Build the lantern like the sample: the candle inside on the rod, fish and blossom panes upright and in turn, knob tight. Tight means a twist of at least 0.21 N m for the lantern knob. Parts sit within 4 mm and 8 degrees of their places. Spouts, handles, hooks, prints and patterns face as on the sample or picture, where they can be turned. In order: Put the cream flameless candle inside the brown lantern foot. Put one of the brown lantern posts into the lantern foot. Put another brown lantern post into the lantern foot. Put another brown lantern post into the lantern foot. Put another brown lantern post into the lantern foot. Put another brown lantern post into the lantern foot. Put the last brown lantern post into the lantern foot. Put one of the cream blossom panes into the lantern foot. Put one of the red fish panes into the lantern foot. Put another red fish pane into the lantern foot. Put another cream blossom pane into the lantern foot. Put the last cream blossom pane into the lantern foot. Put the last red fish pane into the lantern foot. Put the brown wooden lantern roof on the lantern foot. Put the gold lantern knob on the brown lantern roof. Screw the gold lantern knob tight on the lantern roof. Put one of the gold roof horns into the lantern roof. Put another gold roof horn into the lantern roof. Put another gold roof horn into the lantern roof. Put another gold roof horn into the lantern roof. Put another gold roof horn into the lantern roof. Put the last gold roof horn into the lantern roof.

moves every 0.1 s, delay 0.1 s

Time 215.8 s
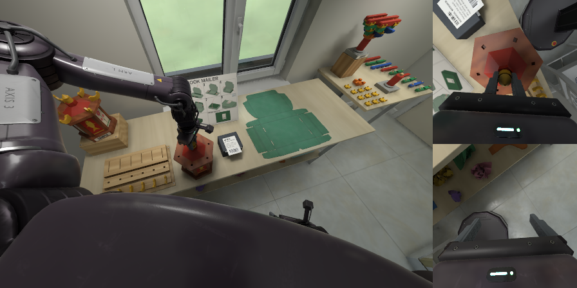C559 R575678263507594533597500478110e551595163 L475647335500600500457500410027e415539316

L500500499500550500500
L500500499500531500500
L500500499500511500500
hold
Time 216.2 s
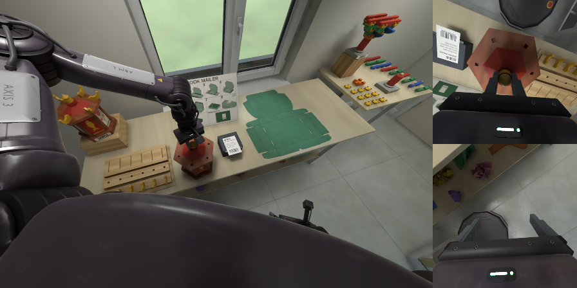C559 R575678263507594533597500478110e551595163 L475647335500600500414500448027e416537316

hold
L500500499500500500513
hold
hold
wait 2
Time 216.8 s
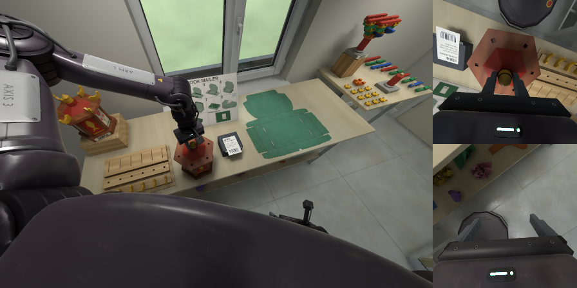C559 R575678263507594533597500478110e551595163 L475647335500600500414500449040e416537316

hold
L500499499500488500500
L500499499500466500500
L500499499500452500500
